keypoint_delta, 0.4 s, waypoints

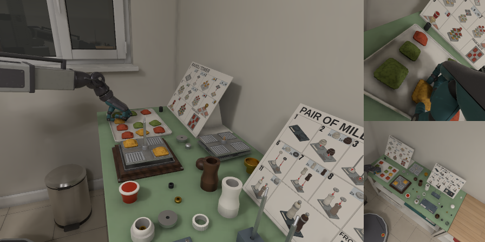R -289 448 995, -9 99 -6, 94 10 32, 23, tips 16 19 106, 16 78 105, 6 36 86, -9 31 78, -18 32 70. Base. Camera 452, 2 40 92, 100 -4 0

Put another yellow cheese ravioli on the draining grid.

R500501500515502505484498494t501510498i502490497m500498496r501499496l502499496 B501500500
